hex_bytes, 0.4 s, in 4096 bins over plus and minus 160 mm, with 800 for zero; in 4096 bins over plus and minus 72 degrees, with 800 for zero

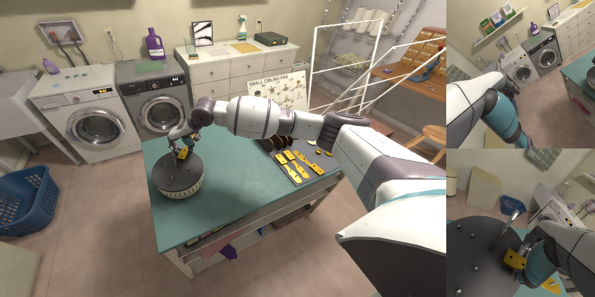R -180 564 527, 1 100 5, -97 0 22, 31, tips 21 33 153, 29 83 154, 6 84 154. L -591 126 58, 0 100 0, 42 0 -91, 119, tips 21 14 152, 30 -130 154, 6 -130 154. Base. Head -25 46. Camera 684, 0 72 69, 100 0 0

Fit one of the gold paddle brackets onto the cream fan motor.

8087FF86F800800800DD8800800800800800800800800800800800800800800800000800800800800800800800800800800800800800800
